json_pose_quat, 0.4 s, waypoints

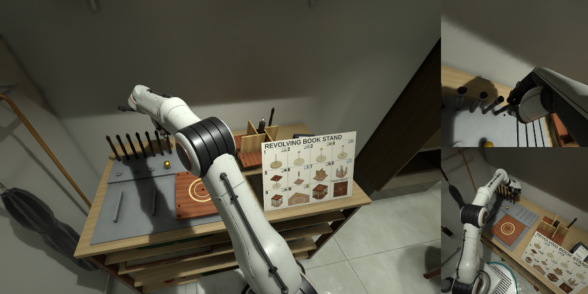R 804 266 985, 0 -1 -100, 94 -34 1, 4, tips 22 53 176, 34 76 178, 9 80 178, -14 57 89, -30 56 80. Base. Camera 25 142 1567, 72 -14 -67, -19 -98 0
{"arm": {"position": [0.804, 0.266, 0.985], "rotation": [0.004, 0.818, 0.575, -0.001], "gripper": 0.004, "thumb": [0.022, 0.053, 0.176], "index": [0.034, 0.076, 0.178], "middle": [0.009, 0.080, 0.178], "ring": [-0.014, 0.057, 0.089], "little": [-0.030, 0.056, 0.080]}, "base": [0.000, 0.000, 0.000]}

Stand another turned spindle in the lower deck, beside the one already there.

{"arm": {"position": [0.805, 0.244, 1.022], "rotation": [0.004, 0.837, 0.547, -0.001], "gripper": 0.000, "thumb": [0.022, 0.062, 0.174], "index": [0.033, 0.071, 0.176], "middle": [0.009, 0.074, 0.176], "ring": [-0.015, 0.058, 0.082], "little": [-0.030, 0.058, 0.075]}}
